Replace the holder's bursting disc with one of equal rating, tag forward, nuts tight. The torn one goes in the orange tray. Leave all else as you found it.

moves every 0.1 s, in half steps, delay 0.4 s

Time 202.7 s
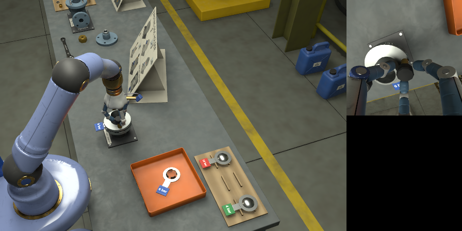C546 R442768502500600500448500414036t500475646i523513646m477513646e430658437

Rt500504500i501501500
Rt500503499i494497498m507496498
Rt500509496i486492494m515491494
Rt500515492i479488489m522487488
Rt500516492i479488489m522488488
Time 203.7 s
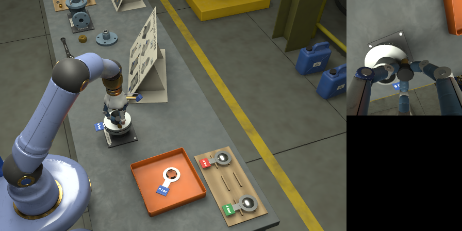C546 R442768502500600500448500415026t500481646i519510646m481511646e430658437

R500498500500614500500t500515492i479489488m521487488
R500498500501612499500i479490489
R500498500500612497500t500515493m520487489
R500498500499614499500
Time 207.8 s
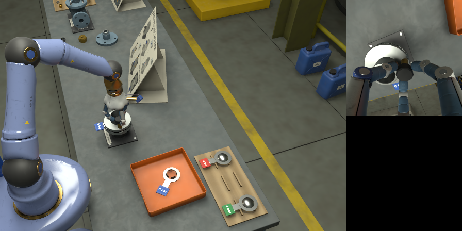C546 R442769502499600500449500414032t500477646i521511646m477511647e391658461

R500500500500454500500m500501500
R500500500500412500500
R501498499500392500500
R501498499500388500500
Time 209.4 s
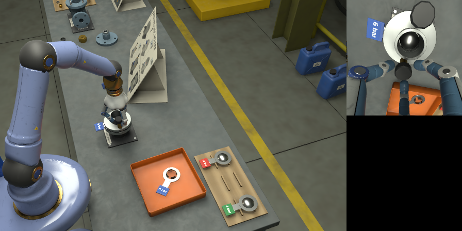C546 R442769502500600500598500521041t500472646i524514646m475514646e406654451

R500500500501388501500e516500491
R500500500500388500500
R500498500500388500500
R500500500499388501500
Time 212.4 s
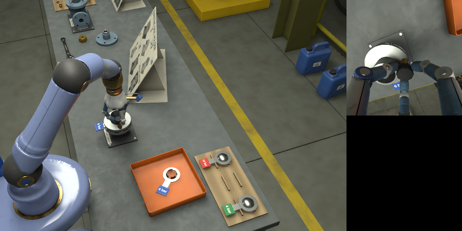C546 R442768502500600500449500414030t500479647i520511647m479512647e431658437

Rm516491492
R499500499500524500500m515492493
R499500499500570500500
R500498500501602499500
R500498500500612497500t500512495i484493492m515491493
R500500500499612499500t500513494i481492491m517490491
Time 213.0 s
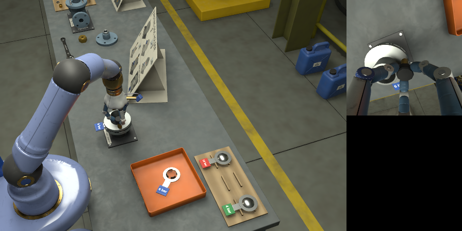C546 R442768502500600500447500415026t500481646i518510646m480511646e431658437

R500500500500612500500t500515493i479490489m519489490
R500498500501614499500t500516492i478490488m520488489
R499498501500614497500e467492520
R500498503499614499500
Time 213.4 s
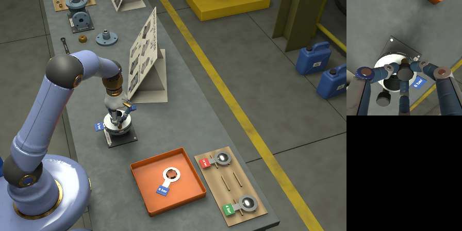C546 R442769502500600500402500482026t500481646i519510646m481511646e425656440

R500498503500612500500
R500498503501612499500
R500498503500612497500
R503500503499612499500i477492488m518488490
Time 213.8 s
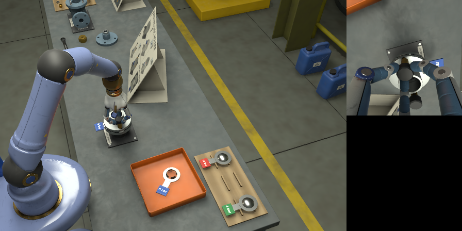C546 R442769502500600500415500553026t500481646i519509646m482511646e420654442

R503498503500614500500
R503498503501614499500
R503500503500614497500
R503500503499612499500
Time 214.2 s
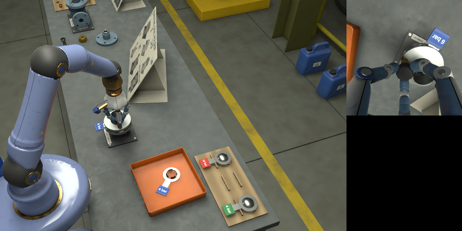C546 R442769502500600500482500598026t500481646i519509646m482511646e415653445

R504498502499612499500
R504498502500612497500
R504500502500614497500
R506500500500614500500e472504517
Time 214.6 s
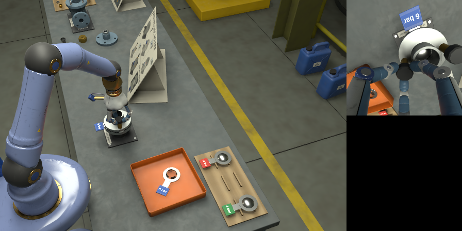C546 R442769502499600500562500579026t500480646i519509646m481510646e410653448

R506500500500612500500i478493489
R504500499499612499500
R504500499499612499500
R504500499499614499500
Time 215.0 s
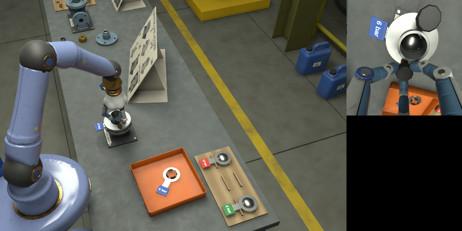C546 R442769502499600500600501507026t500480646i518509646m481510646e406654451

R503500497499614499500m521490489
R503500497499612499500
R501500499499612499500
R501500499499614499500i480491490m522491489
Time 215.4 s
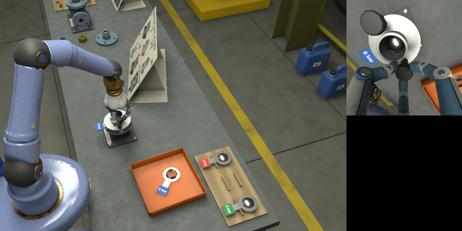C546 R442769502499600500572501431026t500480646i517510646m480509646e401655455

R500500497499614499500
R500500497499588499500
R501500499500544500500
hold
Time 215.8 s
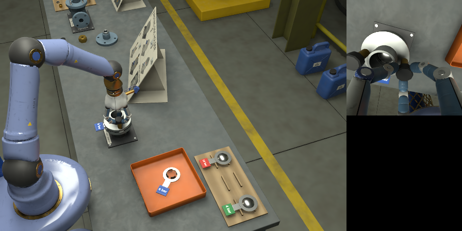C546 R442769502499600500497500400025t500481646i517510646m480510646e396656458

hold
Rt500512494i484493492m516492492
Rt500504498i494497498m506497498
Rt500499500i501500500m499500500
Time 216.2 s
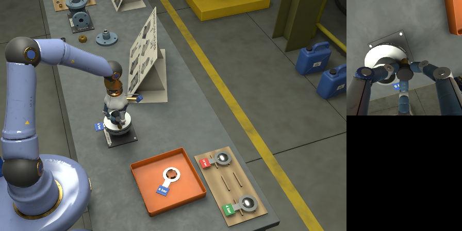C546 R442769502499600500448500414025t500481646i518510646m480511646e391658461

Rt500499500i501501500m499501500
Rt500499500i501501500m499501500
Rt500498500i502501500m499501500
Rt500494500i505503500m496503500
Rt500494500
Rm498502500
Rt500498500m500501500
R499498499500492500500m501500500
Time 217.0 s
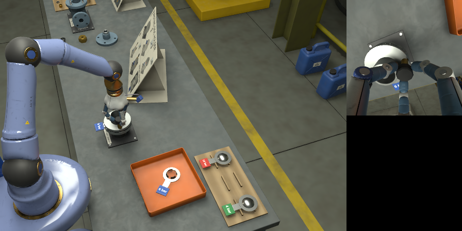C546 R442769502499600500449500414032t500478646i520512646m477512647e391658461

R499498499500454500500
R500500500500412500500
R501500501500392500500
R500498500500386500500
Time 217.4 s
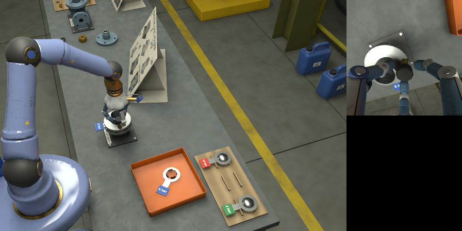C546 R442769502499600500449500414041t500472646i524514646m475515647e391658461

R499498499501386501500
R500498500501388501500
R501500501501388501500
R500500500500388500500
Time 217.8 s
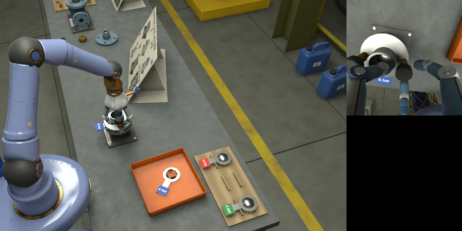C546 R442769502500600500510500401041t500472646i525514646m475514647e395656459

R500498500500386500500
R500498500501386501500
R500500500500388503500
R501500499499388501500
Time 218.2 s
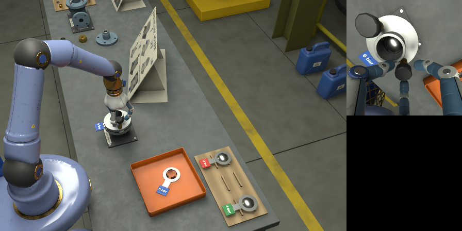C546 R442769502500600500581500441041t500472646i525514646m475514647e401655455

R500500500500388500500e516498491
R500498500501388501500
R500498500500388503500
R500500500500388503500
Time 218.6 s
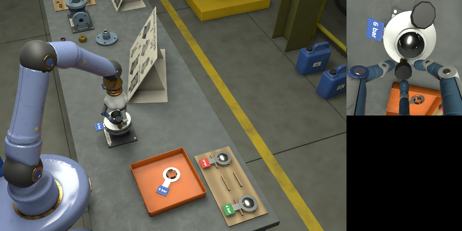C546 R442769502500600500598500521041t500472646i525514646m475514647e406654451

R500500500500388500500
R500500500500386500500
R500498500500388503500
R500500500500388503500
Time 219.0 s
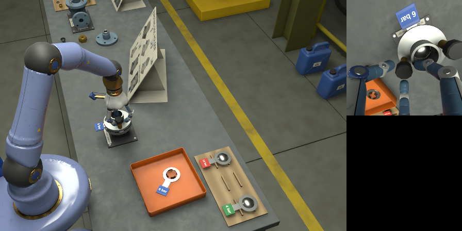C546 R442769502500600500550500587041t500472646i525514646m475514647e410653449

R500500500500386500500
R500500500500386500500
R500500500500388503500
R500500500500388503500
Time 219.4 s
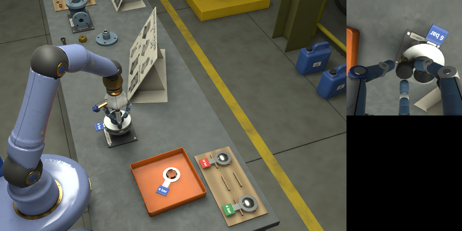C546 R442769502499600500469500595041t500472646i525514646m475514647e415654446

R500498500501388501500
R499498499500388500500
R499500499500388500500e519506488
R500500500501386501500
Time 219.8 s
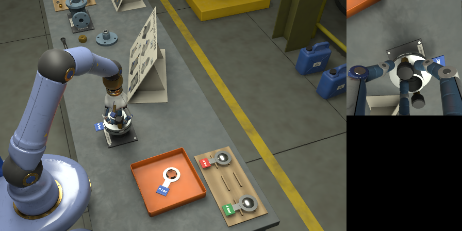C546 R442769502499600500409499541041t500472646i525514646m475514647e420655443

R500500500500386503500
R501500499499396501500
R500500500500434500500
R500500500
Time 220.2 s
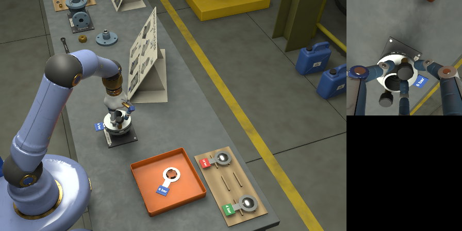C546 R442768502500600500409500459041t500472646i525514646m475514647e425656440

hold
hold
R500498500500500500500
Rt500502500i498499500m502499500
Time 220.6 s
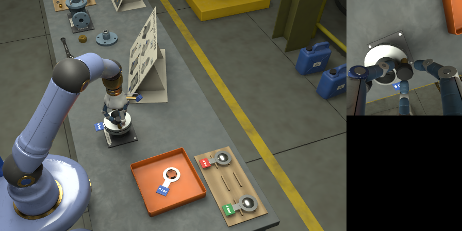C546 R442768502500600500449500414041t500472646i525514646m475514647e430658437

R500500500t500504500i496498500m504497500
Ri496498500m504497500
Rt500504500i496498500m504497500
Rt500504500i496498500m505498500
Rt500504500i496497500m500500499
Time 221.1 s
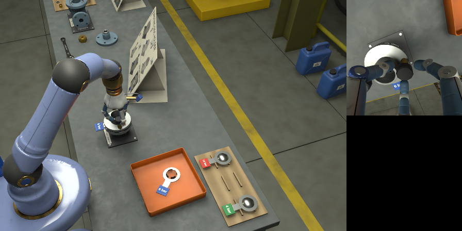C546 R442768502500600500449500414040t500472646i524514646m476514647e430658437

Rt500504500i500499500m500501499
Rt500502499i496498498m506497498
Rt500506497i490494495m513493495
Rt500511495i484491492m518490492
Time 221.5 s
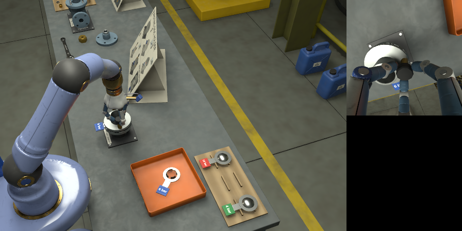C546 R442768502500600500449500414030t500478646i520512647m479512647e431658437

R500498500500508500500
R500498500500546500500
R500498500501588499500
R500498500501610499500t500511495i483492492m517490492
R500498500499612499500t500513494i481491490m519488490
R500498500499612499500t500514493i478490488m520487489
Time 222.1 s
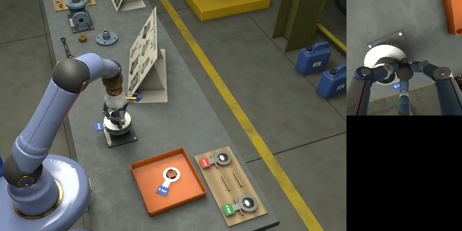C546 R442768502500600500447500415026t500480646i519510646m481511646e430658437

R501498501499614499500t500515493i477490488m521487488
R501498501501614499500
R501498501501612499500
R501498501500612497500
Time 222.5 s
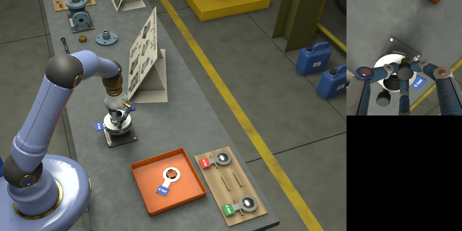C546 R442769502499600500404500472026t500480646i519510646m481511646e425656440

R501498501499612499500
R501498501500614500500i476492487m520486488e471496519
R501498501500614500500
R503498503500612497500
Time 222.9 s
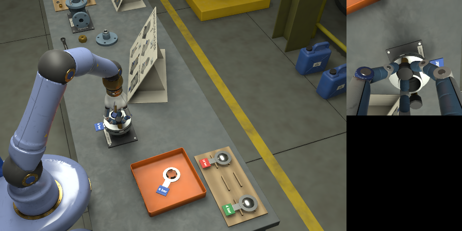C546 R442769502499600500415499553026t500481646i519510646m482511646e420654443

R503498503500612497500
R503498503500614497500
R503498503499614499500
R504498502500614500500
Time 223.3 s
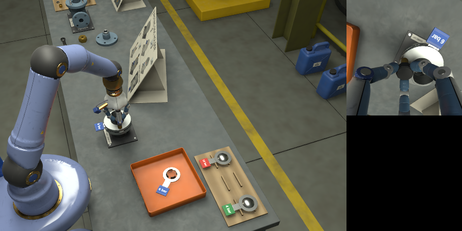C546 R442769502499600500483500598026t500480646i519509646m482510646e414654446

R504498502501612499500
R503498500500612497500t500517492i477493489m520489489
R503500500499612499500
R503500500499614499500
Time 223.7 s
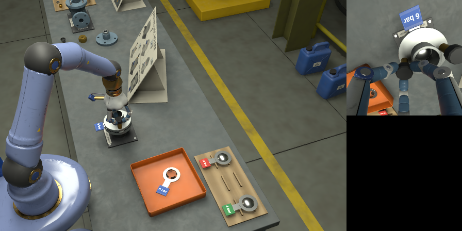C546 R442769502500600499562501579026t500480646i519509646m481510646e409653449

R504498499500614497500
R504500499500612497500
R503500497499612499500i479492489m522489488
R503500497500614500500
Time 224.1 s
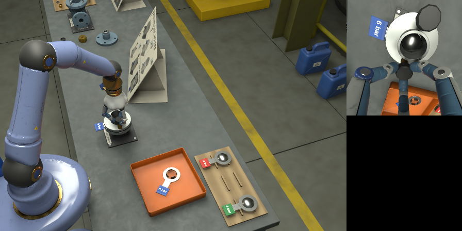C546 R442769502499600500600501507026t500480646i518509646m481509646e405654452

R501500499500614500500e469508520
R501500499499612499500
R501500499499612499500
R501500499499612499500
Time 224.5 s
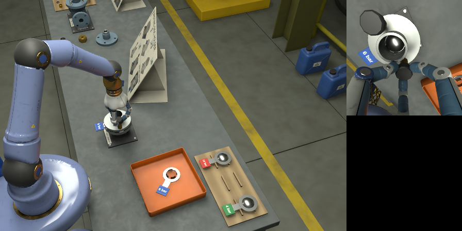C546 R442769502500600500572500431026t500480646i517510646m480509647e400655455

R501500499499606499500t500516492m523490488
R500498500499566499500
R500500500500524500500
Rt500513493i482492490m520491490
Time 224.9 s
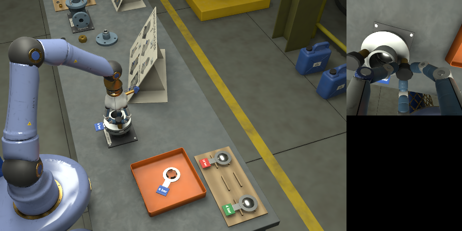C546 R442769502499600500497500400026t500480646i517511646m480509647e394656459

Rt500510495i485493492m517492492
Rt500508497i488495495m513494495
Rt500503499i496498499m505498499
Rt500499500i500500501m499500500
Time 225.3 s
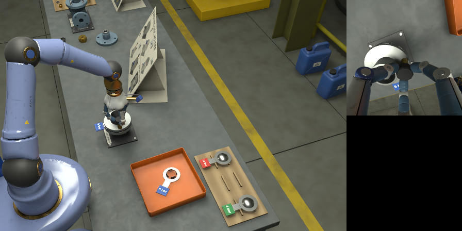C546 R442769502500600500449500414026t500481646i517511646m480510647e391658462

Ri501500500m499500500
Rt500499499i501501499m499501499
Rt500498499i501501499m499501499
Rt500494500i505503499m496503499
Rt500494501i505502500m497503500
Rm498502500
hold
R500498500500492500500
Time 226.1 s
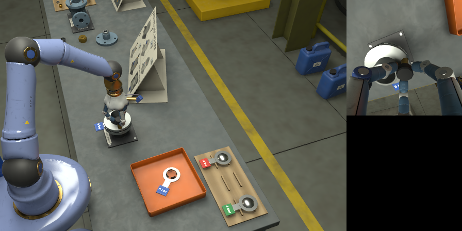C546 R442769502500600500449500414032t500478645i520513646m477512647e391658462

R500498500500452500500t500499500
R501500499500408500500
R501500499500388500500
R500498500500384500500
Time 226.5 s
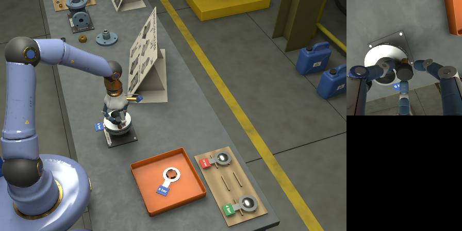C546 R442769502500600500451500413041t500472646i524514646m475514646e391658461

R499498499501382501500
R500500500501382501500
R501500499501382501500
R500498500500384500500
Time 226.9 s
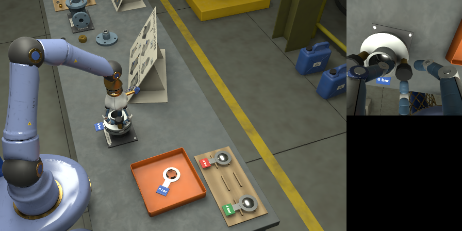C546 R442769502500600500513500401041t500472646i524514646m475514646e395656459

R500498500500382500500
R500500500499382501500
R500500500500382503500
R500500500500384503500
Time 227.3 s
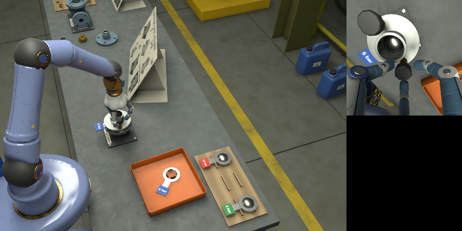C546 R442769502500600500585500447041t500472646i524514646m475514646e401654455

R501500499501384501500
R500500500501382501500
R500498500500382500500
R500498500500390500500
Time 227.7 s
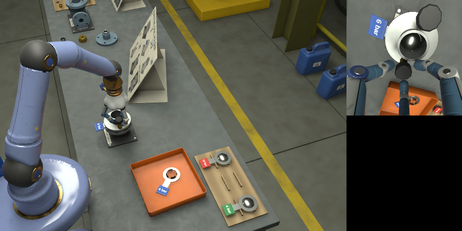C546 R442769502500600500591500541041t500472646i524514646m475514646e407654450

R500500500499432501500
R500500500499474501500
hold
hold
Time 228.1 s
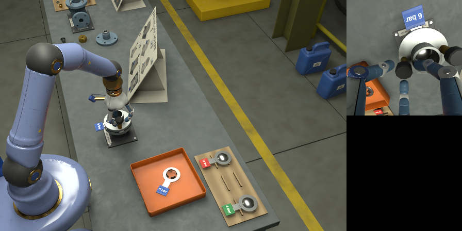C546 R442769502500600500538500592041t500472646i524514646m475514646e411653448

Rt500502500i499499500m502499500
Rt500504500i497498500m504498500
Rm504498500
Rt500504500i496498500m504498500
Rt500504500i496498500m504498500
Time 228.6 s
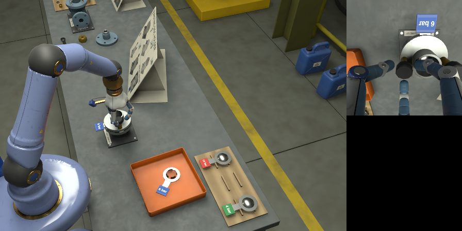C546 R442769502500600500518500598041t500472646i524514646m475514646e413654447

Rt500504500m504498500
Rt500499500i501500500m504498500
Rm504498500
Rt500506498i494496497m505497497
